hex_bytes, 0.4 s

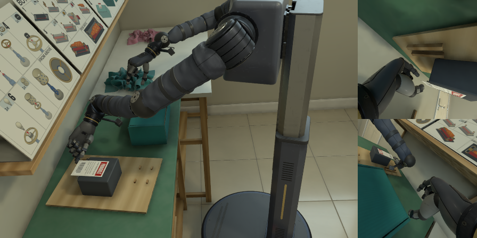R -257 709 1309, -33 91 -26, -71 -42 -56, 40, tips 15 9 124, 15 84 126, 6 44 74, -10 41 66, -21 39 59. L -435 792 925, -3 12 -99, 66 -74 -11, 14, tips 15 -27 125, 15 -67 126, 6 -43 74, -10 -40 66, -22 -39 60. Base. Camera 881, -5 58 82, 100 9 0

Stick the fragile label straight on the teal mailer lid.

7FD7FF8007F680380294180080080080080080080080080080080080080080080082A83289D800800800DBA800800800800800800800800800800800800800800800800800800
